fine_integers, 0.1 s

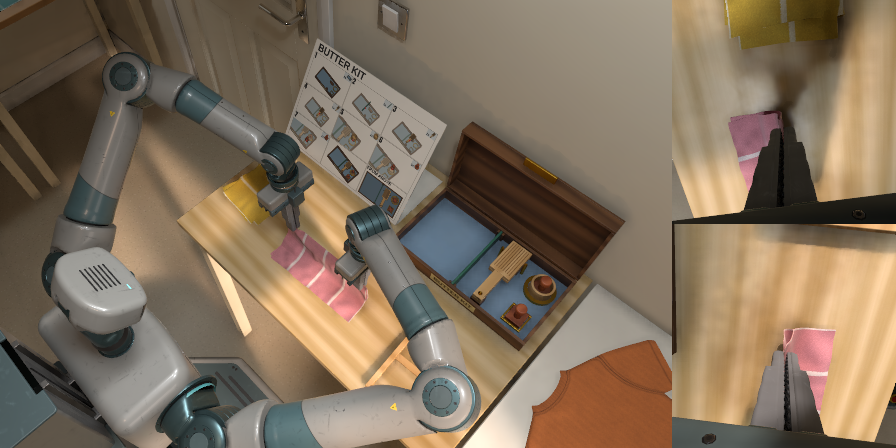R 519 -181 76, -1 5 -100, -100 -1 1, 2. L 518 44 76, -1 -5 -100, 100 0 -1, 2. Base. Camera 98 -557 1259, 36 38 -85, 71 -71 -2
51866,-18111,7551,-22049,21898,654,227,51779,4362,7554,21979,22000,-666,214,0,0,0

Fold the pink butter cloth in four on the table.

55655,-18062,4223,-22013,21867,573,433,55583,4398,4166,21943,21966,-591,485,6,-15,-2
